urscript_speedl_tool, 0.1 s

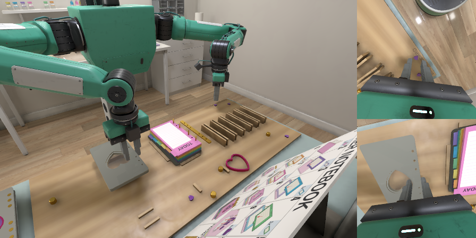R -138 388 410, 0 100 0, 80 0 60, 24. L 172 393 788, 1 100 -1, 14 0 99, 23. Base. Camera 449, 0 55 84, 100 0 0

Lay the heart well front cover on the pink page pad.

speedl(in_tool([-0.001, 0.171, -0.073, 0.00, 0.00, 0.00]), a=5) # right
rq_move(254) # right
speedl(in_tool([0.000, 0.000, 0.000, 0.00, 0.00, 0.00]), a=5) # left
rq_move(201) # left
set_base([0.000, 0.000, 0.00])
